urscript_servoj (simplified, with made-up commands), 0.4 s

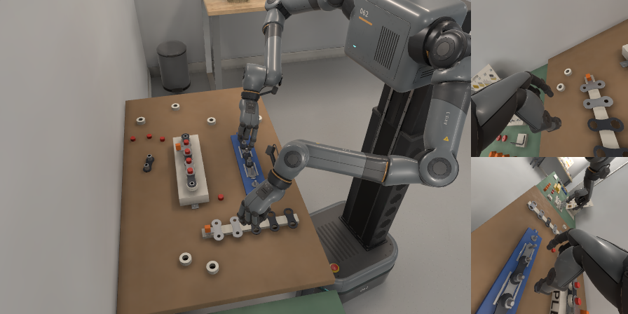R joints 24 68 -61 122 40 -33 -3, 477 -146 127, 23 -8 -97, 39 92 2, 50, tips 17 1 124, 28 91 125, 6 44 75, -13 41 67. L joints 24 37 -39 97 14 -69 57, 622 200 155, 0 0 -100, -99 -17 0, 30, tips 17 -14 124, 26 -78 125, 6 -44 75, -13 -40 67. Torso joints 844. Base. Camera 938 768 1012, -30 -66 -69, -90 43 -2
right: servoj([0.4125, 1.1785, -1.0609, 2.1295, 0.6957, -0.5791, -0.0541])
right: rq_move(122)
right: set_thumb([0.017, 0.001, 0.124])
right: set_index([0.028, 0.091, 0.125])
right: set_middle([0.006, 0.044, 0.075])
right: set_ring([-0.013, 0.041, 0.067])
left: servoj([0.4228, 0.6530, -0.6873, 1.6964, 0.2377, -1.2108, 0.9973])
left: rq_move(175)
left: set_thumb([0.017, -0.014, 0.124])
left: set_index([0.026, -0.078, 0.125])
left: set_middle([0.006, -0.044, 0.075])
left: set_ring([-0.013, -0.040, 0.067])
set_torso([0.844])
set_base([0.000, 0.000, 0.0000])

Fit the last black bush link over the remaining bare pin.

right: servoj([0.4334, 1.1650, -1.0707, 2.1033, 0.7234, -0.5781, -0.0714])
right: rq_move(121)
right: set_index([0.027, 0.091, 0.125])
left: servoj([0.4408, 0.6417, -0.6925, 1.6597, 0.2470, -1.1995, 0.9898])
left: set_ring([-0.013, -0.040, 0.068])
set_base([0.018, 0.000, 0.0004])
